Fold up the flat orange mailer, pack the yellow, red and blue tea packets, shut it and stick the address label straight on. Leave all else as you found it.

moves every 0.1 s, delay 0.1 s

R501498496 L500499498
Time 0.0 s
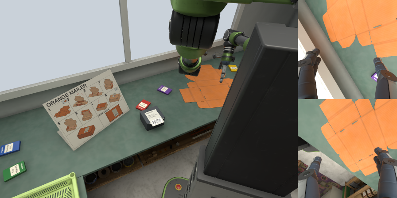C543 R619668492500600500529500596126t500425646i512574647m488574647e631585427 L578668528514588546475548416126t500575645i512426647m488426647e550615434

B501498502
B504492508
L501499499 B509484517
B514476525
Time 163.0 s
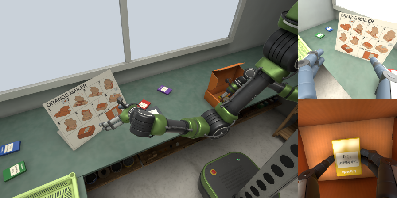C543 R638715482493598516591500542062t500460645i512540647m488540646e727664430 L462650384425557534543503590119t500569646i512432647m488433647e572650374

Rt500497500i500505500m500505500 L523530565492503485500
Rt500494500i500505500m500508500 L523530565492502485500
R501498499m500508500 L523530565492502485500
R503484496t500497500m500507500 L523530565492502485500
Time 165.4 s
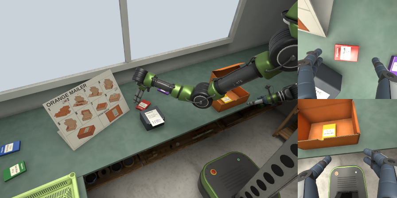C543 R672699459471577557591503542079t500451645i512547647m488548646e788636439 L491697469485598510554500584123t500571646i512431647m488431647e568645413

hold
L501499500
L500499501
hold
hold
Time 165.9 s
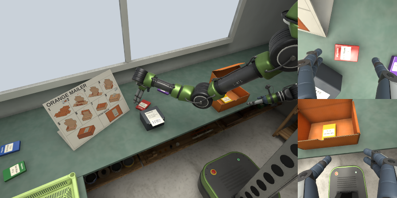C543 R672699459471577557591503542079t500451645i512547647m488548646e788636439 L490697469485598510554500584123t500571646i512431647m488431647e568645413

hold
L503517498t500497500i500503500m500503500
L504533497t500498501i500502501m500502501
L505541497t500494502i500505502m500505502
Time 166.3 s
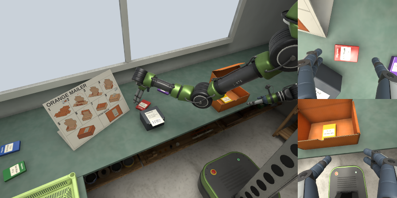C543 R672699459471577557591503542079t500451645i512547647m488548646e788636439 L490697469485598510554500584122t500570646i512431647m488431647e568645413

L503537498t500499500i500501500m500501500
L502532498t500496501i500504501m500504501
L501527499t500492501i500506501m500506501
L501518499t500501499i500499499m500499499
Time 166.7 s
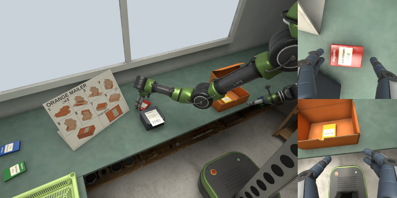C543 R672699459471577557591503542079t500451645i512547647m488548646e788636439 L491710468486598510554500584115t500567647i512435648m488435648e568645413

Lt500501499i500499499m500500499
Lt500505498i500496498m500496498
Lt500499499i500501499m500502499
Lt500490499i500510499m500510499
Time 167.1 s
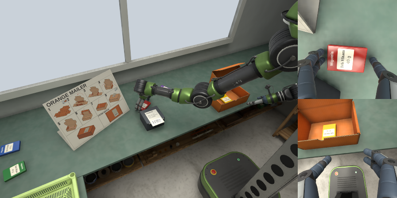C543 R672699459471577557591503542079t500451645i512547647m488548646e788636439 L491715468485598510554500584113t500566646i512435647m488436647e567644413

Li500511500m500512500
Lt500489500i500512500m500511500
Lt500496500i500505500m500506500
Lt500501500i500501500m500501500
